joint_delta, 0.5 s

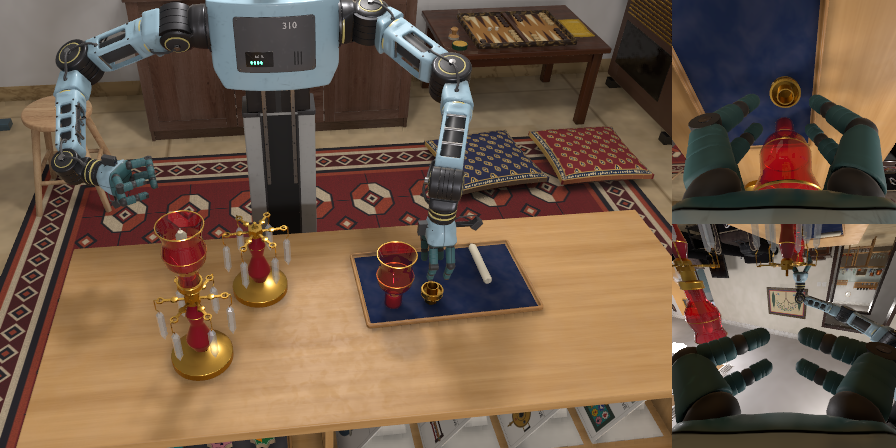R joints -32 69 6 98 -11 63 -26, 409 -290 257, 40 92 -1, -92 40 0, 24, tips 19 -20 109, 19 20 109, -19 20 109, -19 -20 109. L joints 76 42 -95 59 -92 71 18, 576 331 116, 2 0 -100, 100 -1 2, 50, tips 19 33 131, 19 -33 131, -19 -33 131, -19 33 131. Torso joints 733. Base. Camera 1660 -7 1118, -78 8 -62, 10 100 1

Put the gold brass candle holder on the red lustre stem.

R500500500500500501500499t500500500i500500500m500500500r500500500 L476471496455501488519499t500500500i500500500m500500500r500500500 B500500500
